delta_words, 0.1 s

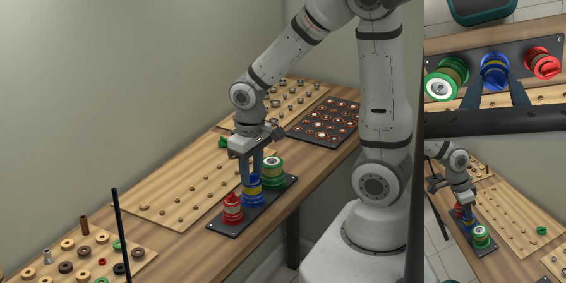R 30 911 1406, -1 100 1, -65 0 -76, 38. Camera 994, -3 50 87, 100 7 0

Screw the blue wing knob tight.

R right 0 tipaway 0 close 10
